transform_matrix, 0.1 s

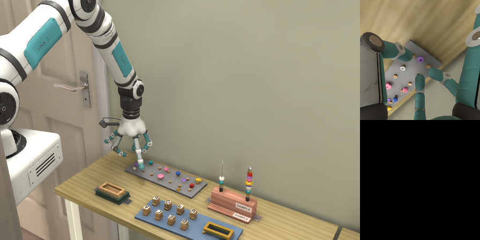R 607 -91 62, -1 4 -100, 83 -56 -3, 36, tips 0 -32 134, 111 -36 131, 13 18 133, -14 19 133, -111 -36 131. Base. Camera -585 -613 832, 86 25 -44, 28 -96 0
matrix: 0.558 0.830 -0.015 0.607 0.829 -0.557 0.035 -0.091 0.021 -0.032 -0.999 0.062; gripper: 0.036; thumb: 0.000 -0.032 0.134; index: 0.111 -0.036 0.131; middle: 0.013 0.018 0.133; ring: -0.014 0.019 0.133; little: -0.111 -0.036 0.131
base: 0.000 0.000 0.000

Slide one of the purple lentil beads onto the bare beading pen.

matrix: 0.587 0.810 -0.015 0.609 0.809 -0.586 0.035 -0.086 0.020 -0.033 -0.999 0.041; gripper: 0.026; thumb: 0.000 -0.024 0.133; index: 0.113 -0.037 0.129; middle: 0.011 0.016 0.133; ring: -0.012 0.015 0.133; little: -0.113 -0.037 0.130
